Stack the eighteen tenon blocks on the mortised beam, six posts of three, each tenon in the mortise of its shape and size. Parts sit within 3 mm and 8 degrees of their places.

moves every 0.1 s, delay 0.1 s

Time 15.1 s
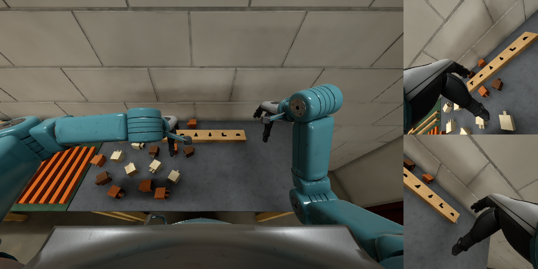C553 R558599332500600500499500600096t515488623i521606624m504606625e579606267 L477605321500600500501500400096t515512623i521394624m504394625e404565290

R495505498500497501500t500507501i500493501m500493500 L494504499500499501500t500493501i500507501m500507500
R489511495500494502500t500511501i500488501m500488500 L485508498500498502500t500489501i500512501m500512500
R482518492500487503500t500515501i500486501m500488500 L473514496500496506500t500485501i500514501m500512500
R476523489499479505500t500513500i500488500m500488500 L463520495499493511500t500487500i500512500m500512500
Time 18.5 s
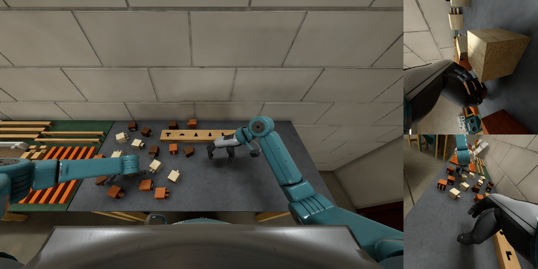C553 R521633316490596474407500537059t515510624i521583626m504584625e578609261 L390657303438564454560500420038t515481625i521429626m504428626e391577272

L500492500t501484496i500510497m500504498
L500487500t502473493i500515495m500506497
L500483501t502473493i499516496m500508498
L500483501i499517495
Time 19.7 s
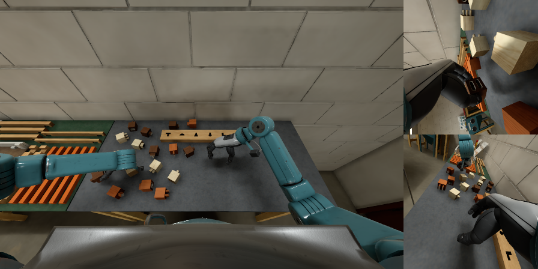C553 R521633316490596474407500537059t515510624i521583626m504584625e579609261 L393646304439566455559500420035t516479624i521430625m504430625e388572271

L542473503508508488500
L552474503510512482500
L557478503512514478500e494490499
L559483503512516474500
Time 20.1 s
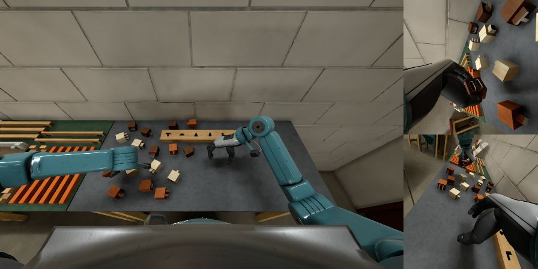C553 R521633316490596474407500537059t515510624i521583626m504584625e578609261 L412636306449582473547500412035t516479624i521430625m504430625e385569271

L560488504511517471500
L559493504509518470500
L558497505508518469500
L558501505506518468500e493498491
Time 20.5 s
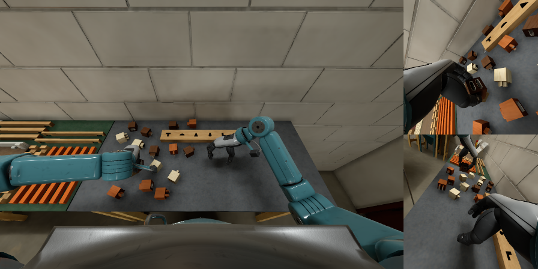C553 R521633316490596474407500537059t515510624i521583626m504584625e578609261 L438632308483598496523500403035t516479624i521430625m504430625e383567269

L559504506504519468500e496501493
L559509507501518468500e501506497
L559514507499518468500e506512501
L558520508498517469500e514519506
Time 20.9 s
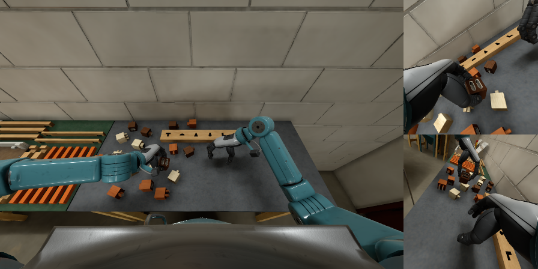C553 R521633316490596474407500537059t515510624i521583626m504584625e578609261 L465634311528596499497499400035t516479624i521430625m504430625e382568266

L557525508497515472500e522525511
L551530507497512479500
L542533506498508485500
L527530504499504492500
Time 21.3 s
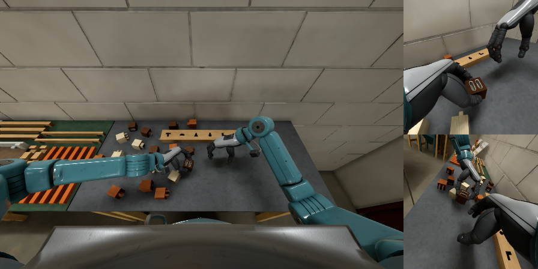C553 R521634316490596474407500537059t515510624i521583626m504584625e578609261 L488644314557581486477500403035t515479624i521430625m504430625e391577271

L513525501499502497500
L504516500
L501509500
L500504501
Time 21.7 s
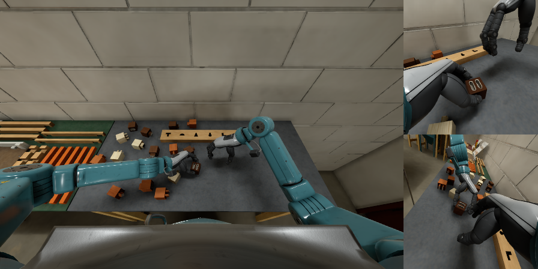C553 R521634316490596474407500537059t515510624i521583626m504584625e578609261 L494653314561578484474500403035t515479624i521430625m504430625e398585272

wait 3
L500500500t500487497i500509498m500504499
Lt500499500i500501500m500501500
L500499500t500501500i500499500m500499500
Lt500501500i500498500m500498500
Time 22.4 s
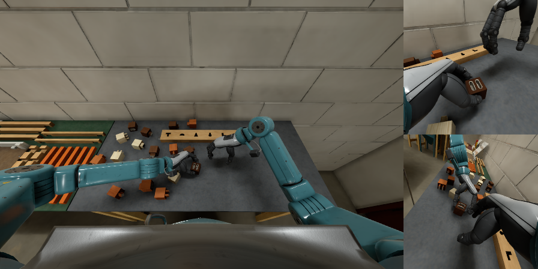C553 R521634316490596474407500537059t515510624i521583626m504584625e578609261 L494653315561578484474500403036t515480624i521430625m504430625e398586272

Lt500501500i500498500m500497500
L499498500t500502500i500497500m500497500
L495492501t500507500i500492500m500493500
R499500500 L489485501t500505500i500493500
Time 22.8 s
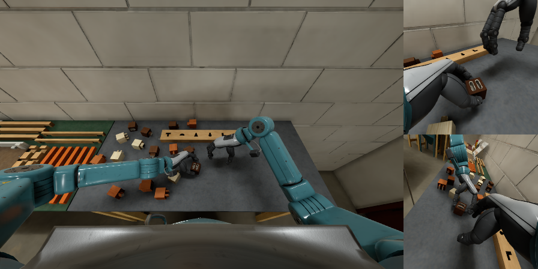C553 R521634316490596474407500537059t515510624i521583626m504584625e578609261 L494652315561578484474500403042t515483624i521427625m504426625e397585272

R491501502500499500500 L477480497501502502500t500503500
R480502503499498500500e494497512 L466479491502506505500
R467504506497495501500e494491523 L456482489504513511500t500499500
R458506507496493501500e491485531 L452486490506519516500t500501500i500498500m500497500
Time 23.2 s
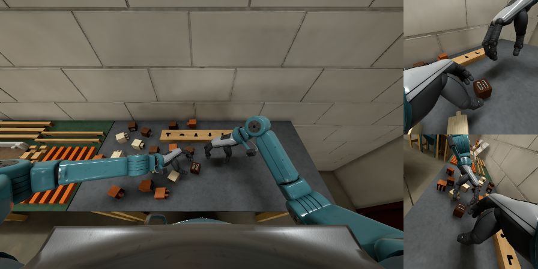C553 R516634316490596473406501535059t515510624i521583626m504584625e576607266 L482644312556581482468501405052t515487624i521421625m504421625e387571272

R458510507497493501500e488484530 L456490495507519516500t500504500i500496500m500495500
R462513504498495501500e483489521 L465494500507517514500t500504500i500496500
R474513501498497501500 L476497501505513511500
R485510499 L484498502503509507500t500501500
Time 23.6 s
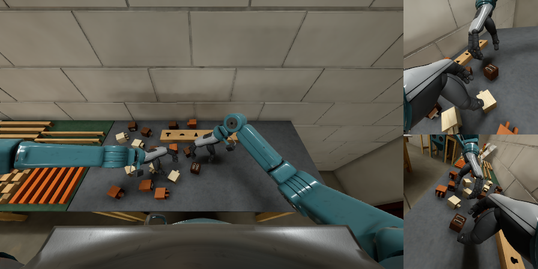C553 R499639318492594467403501526059t515510624i521583626m504584625e570602275 L465641311532593480445501416059t515490624i521417625m504416625e384552276

R494506500
hold
R500500500 L500500500500500501500
hold
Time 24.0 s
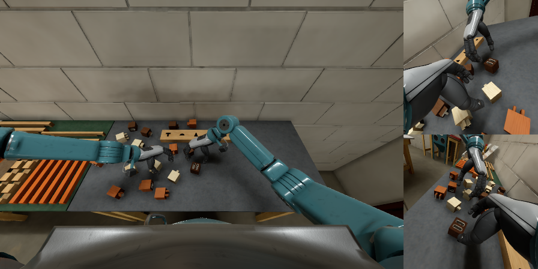C553 R497641318492594467403501525059t515510624i521583626m504584625e568602275 L462640311527594480441500419060t515490624i521416625m504416625e384549277

L500500500
hold
hold
R499508497500500501500t500505500i500495500m500495500 L499495503502505502500t500499500m500501500
R499516495 L498490506504510504500t501492500i500505500m500502500
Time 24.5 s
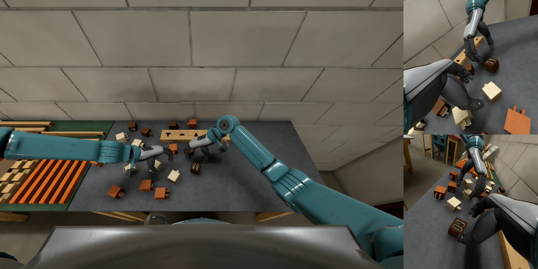C553 R497641318492594467403500526059t515510624i521583626m504584625e568603275 L462640311526595481440500420060t515491624i521416625m504416625e385548278

R499521493t500505500m500495500 L497489508507516508500t500497500i500502500
R498521493500501500500t500504500i500495500m500495500 L497491509510521510500t500495500i500503500m500502500
R498518494t500504500i500495500m500495500 L497492509512523510500t501486498i500509499m500506499e516475515
R499514496t500504500i500494500m500495500 L497494508513524510500t500498500i500502500m500501500e511484509
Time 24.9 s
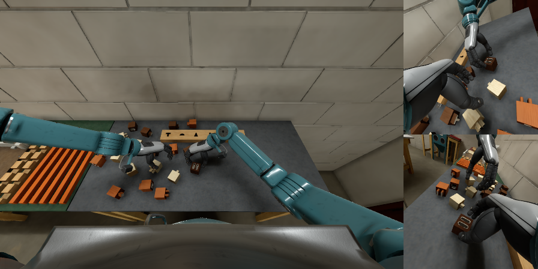C553 R496648316491594467403500526048t515515625i521578626m504578625e568604272 L460637314513598486425501434053t515486624i521419625m504418625e389538284

R499509497t500504500i500494500m500495500 L496496507514525509500t500503500i500499500m500501500e507491505
Rt500504500i500494500m500495500 L496497507516526507500e502495501
Rt500504500i500494500m500495500 L496498506515524505500e501497500
Rt500501500i500498500m500499500 L496499505513520504500e499501498
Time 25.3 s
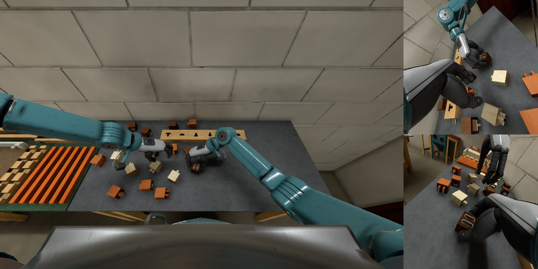C553 R496653315491594467404500526038t515519625i521571626m504572626e567605271 L458635318498600508405501469050t515485624i521421625m504420625e392534286

Rt500510498i500493498m500498499 L496499504511517503500e495505494
Rt501521495i499487496m500495498 L497499504510516502500e486514488
R500498500t502528492i499483494m500492497 L497500504512519500500e477530478
R499494500i499483495 L494501505516524499500e474541470
